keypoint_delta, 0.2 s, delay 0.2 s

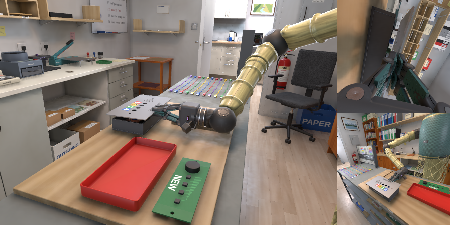R -28 285 797, -94 0 33, 0 -100 0, 3. Camera 367, 1 34 94, 100 -3 0

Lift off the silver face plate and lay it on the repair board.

R545486500500494500501503499
